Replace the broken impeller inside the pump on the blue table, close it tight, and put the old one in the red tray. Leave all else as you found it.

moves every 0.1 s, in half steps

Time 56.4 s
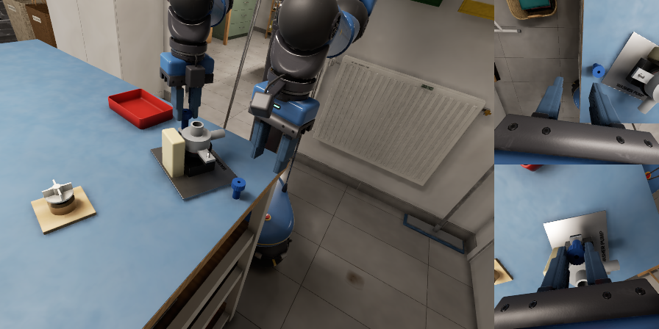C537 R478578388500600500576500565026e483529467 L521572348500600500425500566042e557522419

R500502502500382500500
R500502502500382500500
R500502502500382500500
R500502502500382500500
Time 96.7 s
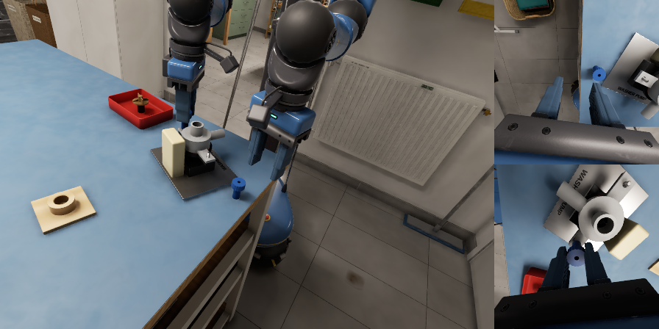C537 R478579388500600500475500403026e483529467 L521577348499600500425499566042e557523419

R500502498500618500500
R500502498500618500500
R500502500500618500500
R500502500500610500510
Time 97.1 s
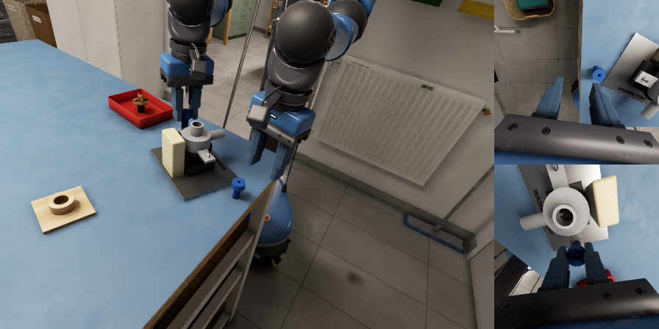C537 R478579388500600500410500457026e483529467 L521577348499600500425499566042e557523419

R500502500500576500500
hold
R500502500500466500500
R500500500500410500500
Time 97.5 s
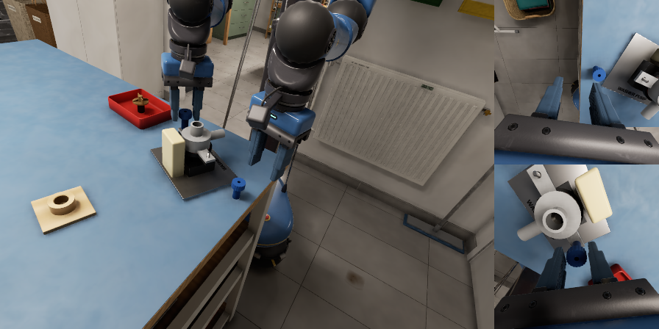C537 R478579388500600500409500458036e483529467 L521577348499600500425499566042e557523419

R500498500500386500500
R500498500500382500500
R500498500500382500500
R500498500500382500500
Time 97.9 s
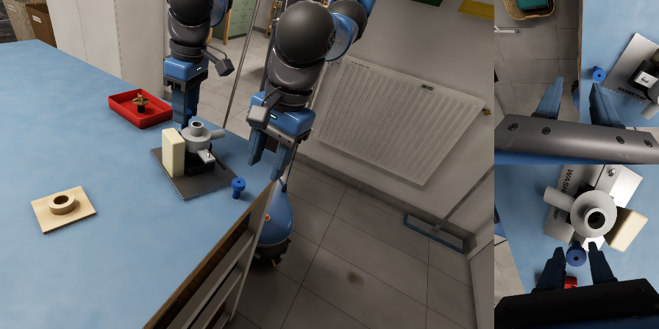C537 R478579388500600500475500403036e483529467 L521577348499600500425499566042e557523419

R500500500500382500500
R500500500500382500500
R500500500500382500500
R500498502500382500500
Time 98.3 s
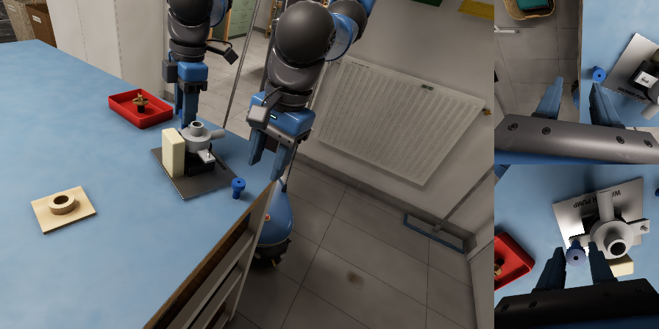C537 R478579387500600500561500420036e483529467 L521577348499600500425499566042e557523419

R500498502500382500500
R502500500500382500500
R502500500500382500500
R500498500500382502500
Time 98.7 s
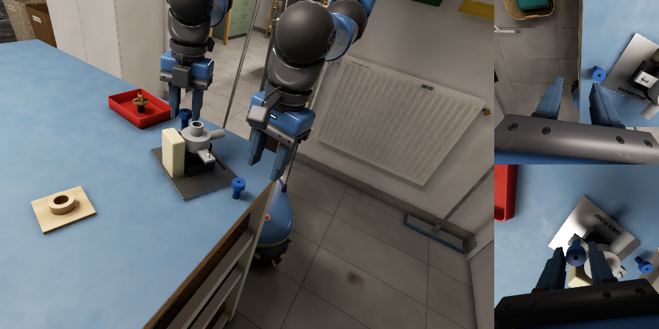C537 R478579388500600500600500498036e483529467 L521577348499600500425499566042e557523419

R500498500500382502500
R500500502500382500500
R500500502500382500500
R500500500500382500500
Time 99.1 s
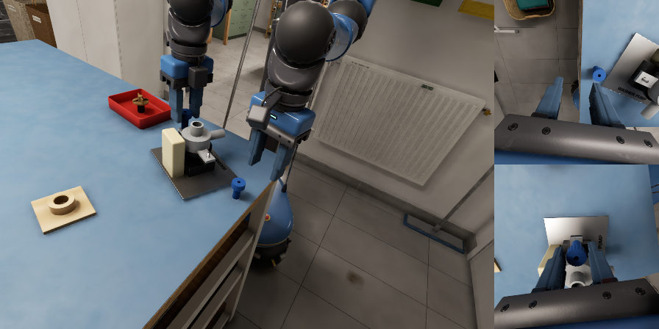C537 R478579388500600500564500577036e483529467 L521577348499600500425499566042e557523419

R500498500500384500500
R500498500500384500500
R500500500500382500500
R500500500500380502500
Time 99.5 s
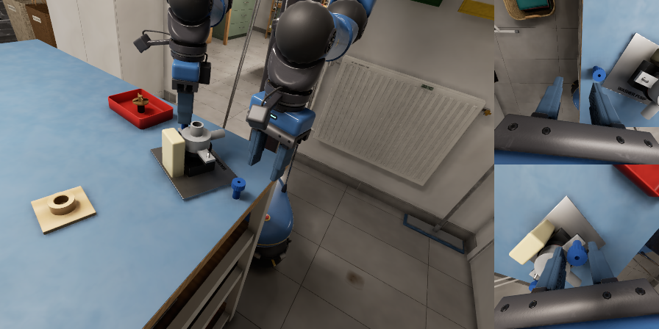C537 R478579387500600500481500598036e483529467 L521577348499600500425499566042e557523419

R500498502500382502500
R500498502500382500482
R500500500500382500500
R500500500500390500500
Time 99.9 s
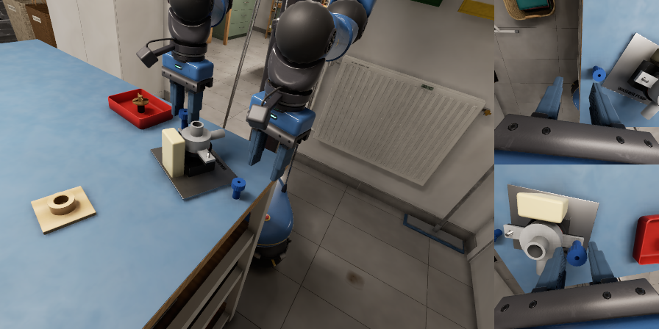C537 R478579388500600500412500547036e483529467 L521577348499600500425499566042e557523419

R500498500500432500500
R500498500500476500500
hold
hold
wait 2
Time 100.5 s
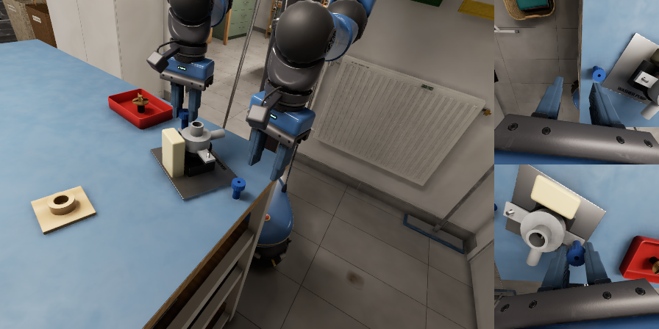C537 R478579388500600500404500528026e483529467 L521577348499600500425499566042e557523419

R500498500500550500500
R500500500500600500500
R500500500500616500500
R500498500500616500500
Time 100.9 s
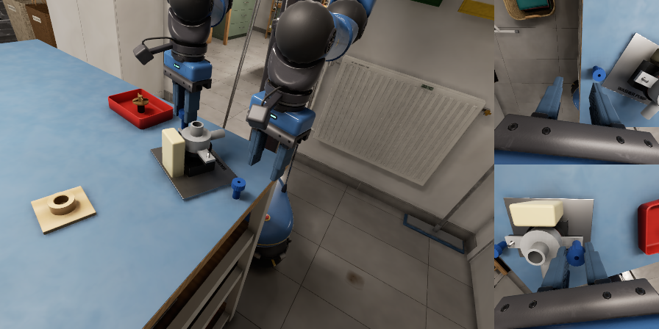C537 R478579388500600500436500576026e483529467 L521577348499600500425499566042e557523419

R500498500500616500500
R500500500500616500500
R500500500498616500500
R500500500498616500500
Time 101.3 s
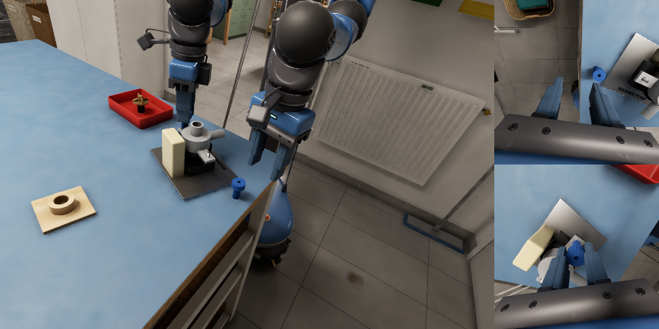C537 R478579388500600500518500598026e483529467 L521577348499600500425499566042e557523419

R500500500500618500500
R500500500500618500500
R500500500500616500500
R500498500500616500500
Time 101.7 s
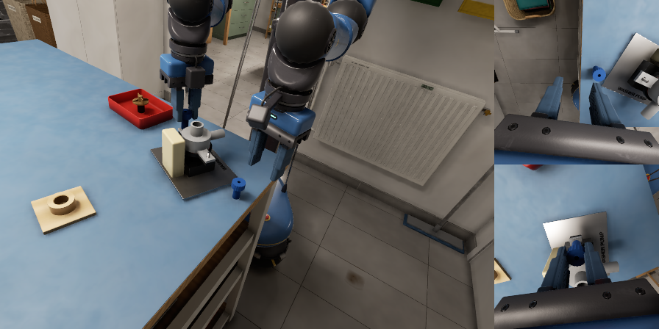C537 R478579388500600500588500548026e483529467 L521577348499600500425499566042e557523419

R500498500500616500500
R500500500500618500500
R500500500500618500500
R500500500500616500500
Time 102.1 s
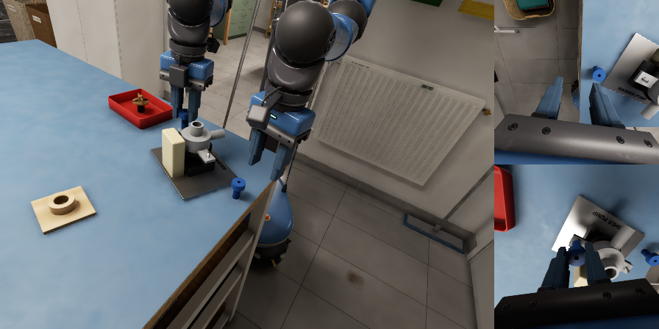C537 R478579388500600500593500462026e483529467 L521577348499600500425499566042e557523419

R500498500500616500500
R500498500500616500500
R500498500500618500500
R500498500500618500500
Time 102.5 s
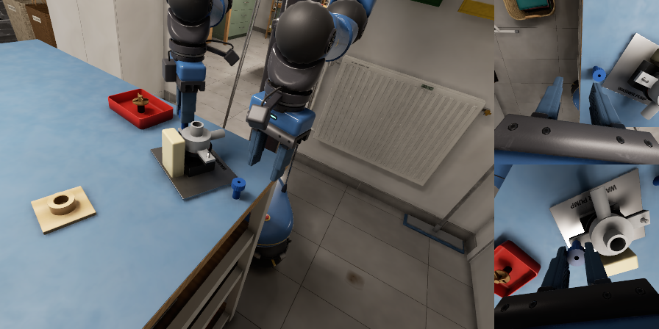C537 R478579388500600500529500404026e483529467 L521577348499600500425499566042e557523419

R500500500500616500500
R500500500500616500500
R500500500500616500500
R500500500500616500500
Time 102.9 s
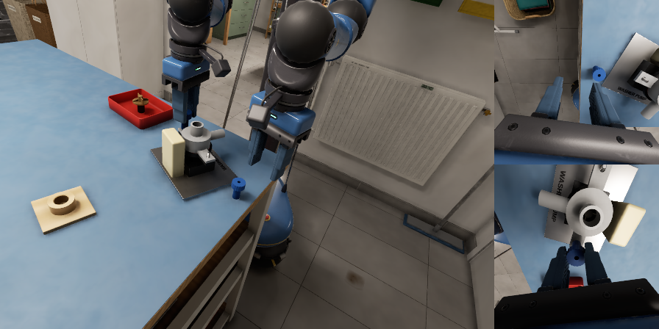C537 R478579388500600500445500417026e483529467 L521577348499600500425499566042e557523419

R500500500500616500500
R500498500500610500510
R500498500500576500500
hold
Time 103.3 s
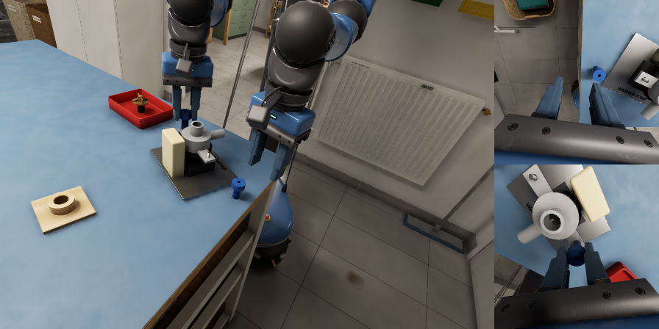C537 R478579388500600500403500477026e483529467 L521577348499600500425499566042e557523419

R500498500500464500500
R500498500500410500500
R500500500500386500500
R500500500500382500500
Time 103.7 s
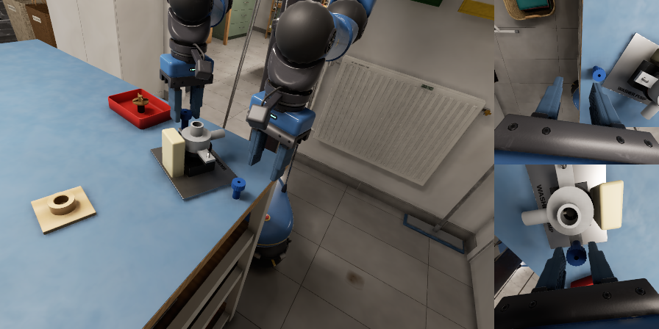C537 R478579388500600500428500431036e483529467 L521577348499600500425499566042e557523419

R500500502500382500500
R500500502500382500500
R500500502500382500500
R500500500500382500500
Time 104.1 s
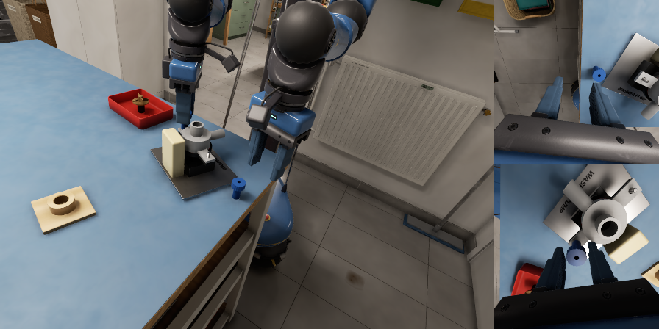C537 R478579388500600500509500400036e483529467 L521577348499600500425499566042e557523419

R500500500500382502500
R500498500500382502500
R502498500502382500500
R500500500502382500500
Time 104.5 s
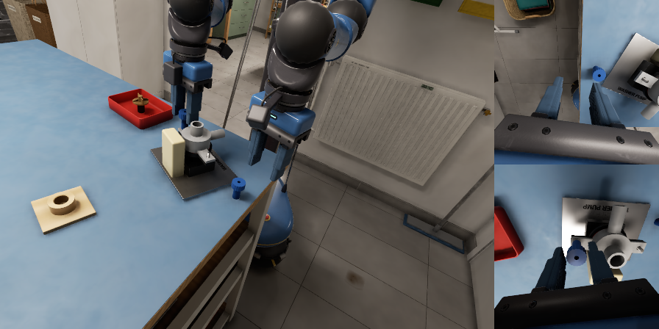C537 R478579388500600500583500445036e483529467 L521577348499600500425499566042e557523419

R500500502500382500500
R500500502500382500500
R500498500500382500500
R500498500500382500500
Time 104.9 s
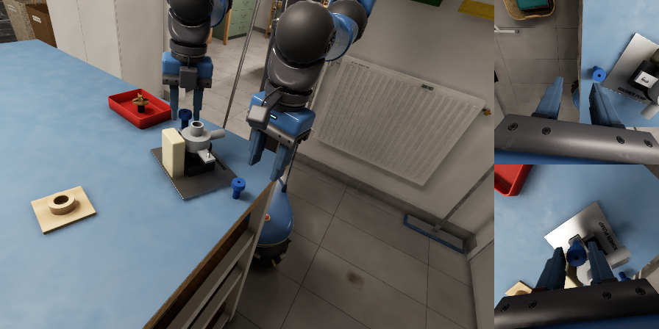C537 R478579388500600500595500531036e483529467 L521577348499600500425499566042e557523419

R500500500500382500500
R500500500500382500500
R500498500500382500500
R500498500500382500500
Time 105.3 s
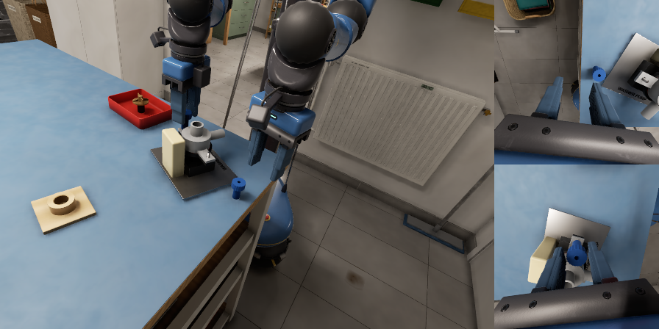C537 R478579388500600500535500594036e483529467 L521577348499600500425499566042e557523419

R500500502500382500500
R500500502500382500500
R500500500500382500500
R500500500500382500482
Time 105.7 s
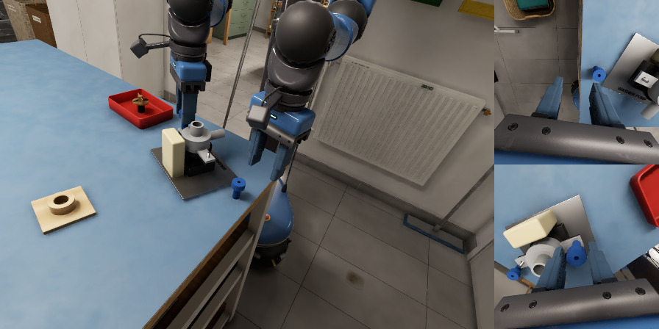C537 R478579388500600500449500586036e483529467 L521577348499600500425499566042e557523419

R500498500500382500500
R500498500500390500500
R500500500500432500500
hold
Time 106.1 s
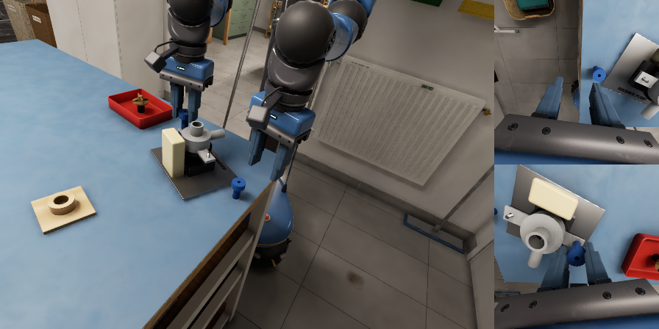C537 R478579388500600500404500529027e483529467 L521577348499600500425499566042e557523419

R500500502500496500500
hold
hold
hold
